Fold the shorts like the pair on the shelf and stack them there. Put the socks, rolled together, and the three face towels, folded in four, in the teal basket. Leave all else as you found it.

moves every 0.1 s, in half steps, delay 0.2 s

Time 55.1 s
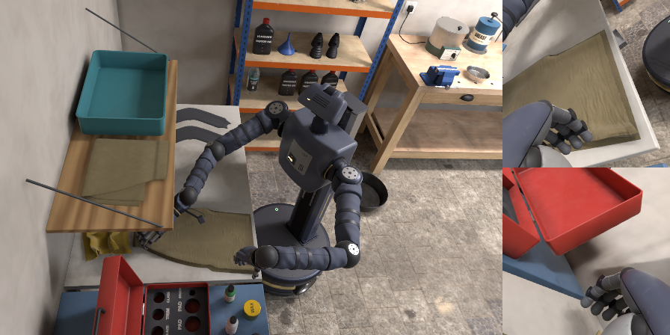C548 R447838450453583470457448426055t515512624i521582625m504581625r487582622l472585609e499823560 L540827423501599487542488410049t515485624i521421625m504421625r488420622l472419609e620795425

R493500530498522490500 L485458497511480506500
R491504530498524490500 L483460497511482506500
R489502530498524490500 L481462497511482506500
R489504530498522488500 L481464497511480506500
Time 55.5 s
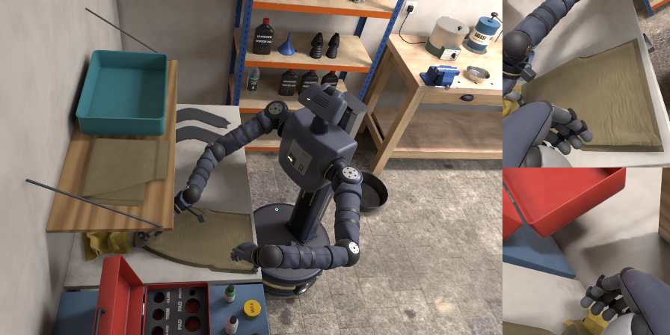C548 R446839457454586476442451435055t515512624i521582625m504582625r487582622l472585609e499825561 L537817423497600495555497416050t515485624i521421625m504421625r488420622l472419609e618793425

R487504531496522489500 L481466495509480504500
R485506531496524489500 L479470496509480504500
R483508531496524487500 L477472498509480504500
R481508532496524487500 L479476496509480504500
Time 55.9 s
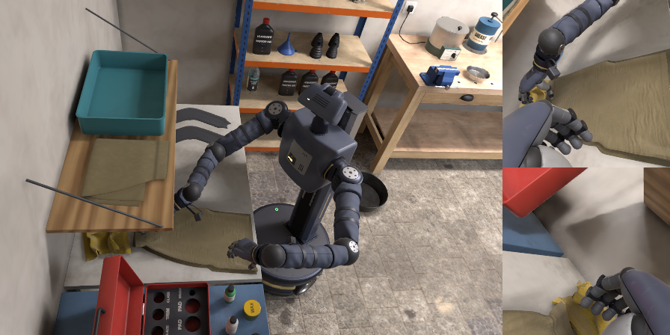C548 R443840463458589482428455448055t515512624i521582625m504581625r487582622l472585609e500827562 L532810422494600502566505425050t515485624i521421625m504421625r488420622l472419609e617791426

R483508531496522487500 L479480496509480504500
R486506525496518491500 L483486497507484505500
R491504516499512494500e497496505 L489492498505490503500
R495502507 L496496499e502492500
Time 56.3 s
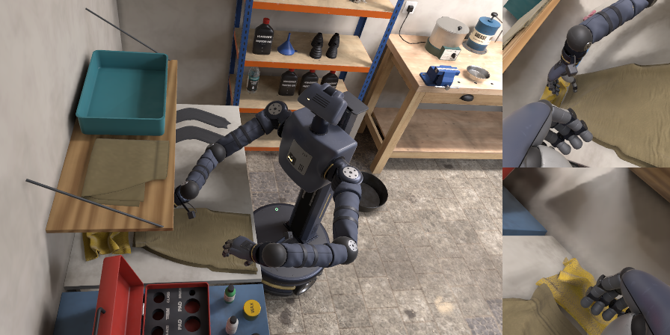C548 R440842470464592485416461462055t515512624i521582625m504581625r487582622l472585609e500827562 L528805422490599508576513436050t515485624i521421625m504421625r488420622l472419609e616790426

L498498500
hold
hold
R500502500499500496500
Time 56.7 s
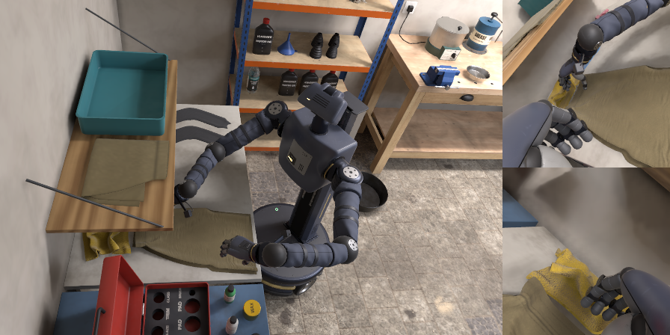C548 R439842472465593486414463466055t515512624i521582625m504581625r487582622l472585609e499826563 L526804422489599509578514439050t515485624i521421625m504421625r488420622l472419609e616789426

R500504498501502494500
R499506496504504489500
R499510496507504482500
R497512496507504481500
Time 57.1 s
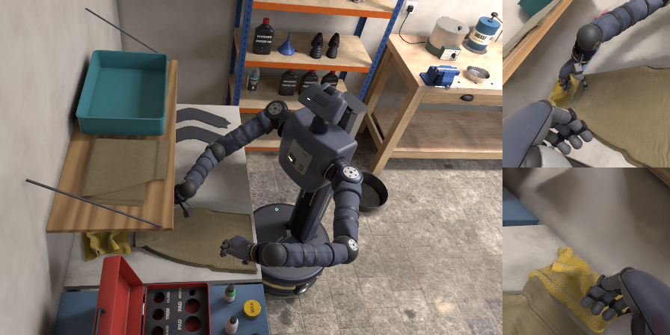C548 R439843471468594487412466466055t515512624i521582625m504581625r487582622l472585609e500825561 L526804422489599509578514438050t515485624i521421625m504421625r488420622l472419609e616789426

R497510494507504481500
R497512494507504481500
R497510496507506481500
R497512496507506481500
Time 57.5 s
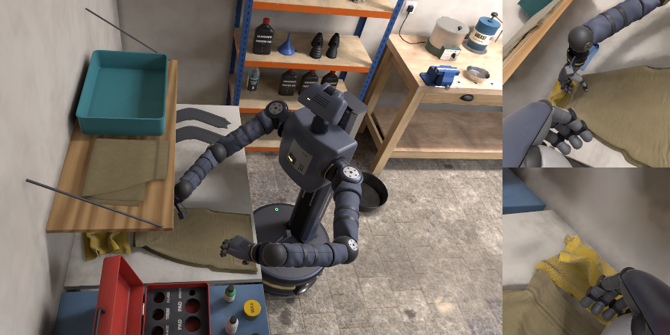C548 R439846470482598493408480467055t515512624i521582625m504581625r487582622l472585609e501820555 L526804422489599509578514438050t515485624i521421625m504421625r488420622l472419609e616789426

R497512496507504481500
R499508496505504485500
R500504498503502491500
R500502500
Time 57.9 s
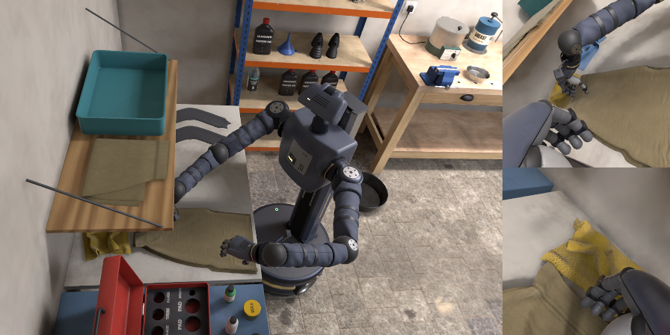C548 R439848470496600498405496470055t515512624i521582625m504581625r487582622l472585609e503813548 L526804422489599509578514438050t515485624i521421625m504421625r488420622l472419609e616789426

hold
hold
hold
hold
R500502500
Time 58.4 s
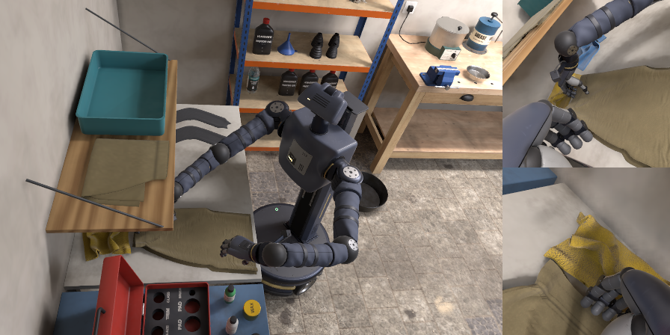C548 R439849470498600499404498471055t515512624i521582625m504581625r487582622l472585609e503812547 L527804421489599509578514438050t515485624i521421625m504421625r488420622l472419609e616789426

R500504500
R500506500
hold
R500504500
R500504500
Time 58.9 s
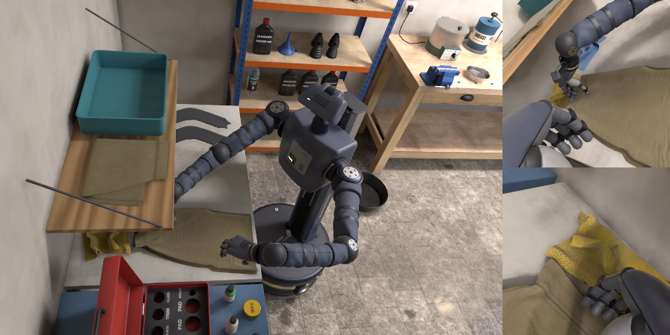C548 R439850470498600499404498471055t515512624i521582625m504581625r487582622l472585609e504812547 L526804422489599509578514438050t515485624i521421625m504421625r488420622l472419609e616789426

hold
hold
Rt500505500i500496500m500496500r500496500l500496500
R502502502t500513500i500488500m500488500r500488500l500488500
R504504501i500488500r500488500l500488500
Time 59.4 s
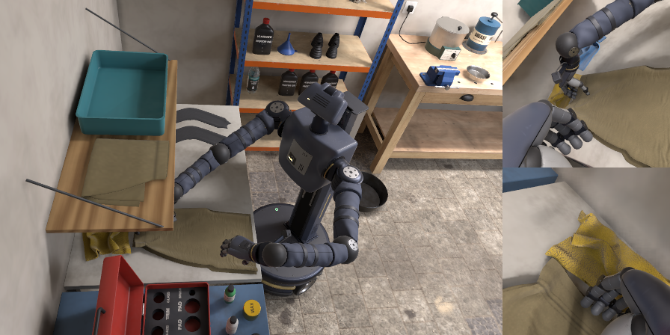C548 R439850470498600499404498471051t515514624i521580625m504580625r487580622l472582609e504813547 L527804422489599509577514438050t515485624i521421625m504421625r488420622l472419609e616789426

R504506501t500511500i500488500m500488500r500488500l500489500
R506506501t500510500i500489500m500490500r500495500l500493500
R507508503i500494500m500495500r500495500l500495500
Rt501503500i500494500m500495500r500496500l500495500
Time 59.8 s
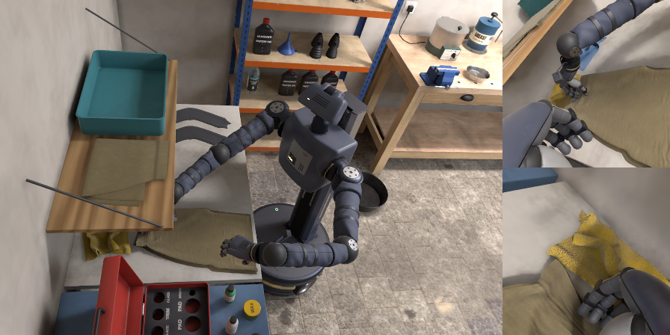C548 R440850470498600499404497471028t514525624i521568626m504568626r487567622l472570609e504814548 L527804422489599509577514438050t515485624i521421625m504421625r488420622l472419609e616789426

R505510503m500499500r500494500l500494500
R505510503t501509498i500492498m501496499r500493500l500493500
R505510503t502518494i500488496m501494498
R507510503t502522493i499487496m500493498r500496500l500497500
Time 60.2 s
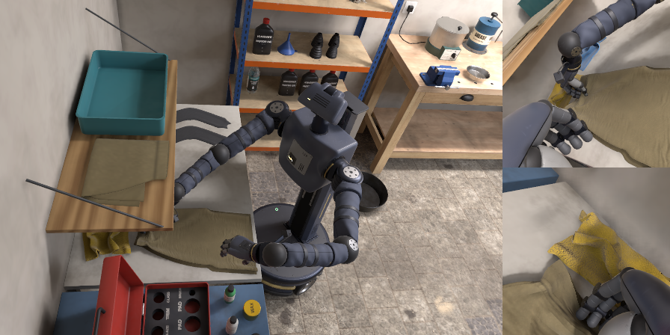C548 R441850470497600498404497471021t515529624i521564626m504565625r487561622l472563609e503815549 L527804422489599509577514438050t515485624i521421625m504421625r488420622l472419609e616789426

R507510503t501514495l500498500
R505510503t501507498i500495499r500498500
R505510503t500503499r500498500l500498500
R505510503t500500501i500497499m500499500r500498500
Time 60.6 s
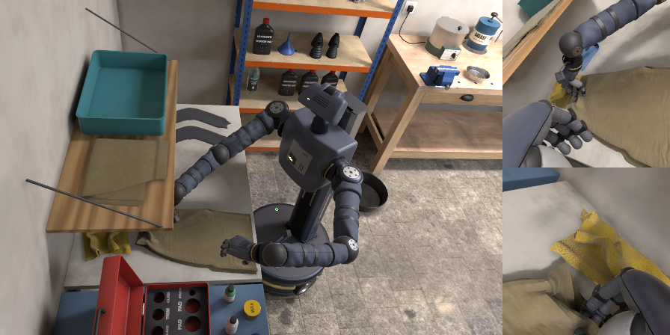C548 R442851470498600498404497471003t516541621i520558624m504559624r487558622l472559609e503816549 L527804422489599509578514438050t515485624i521421625m504421625r488420622l472419609e616789426

Rt500498501i500498500m500500501r501498500l501498500
Rt500497501
Rt500497501i500499500r500498499
Rt499497501r500498499l500499500
Rt499497501
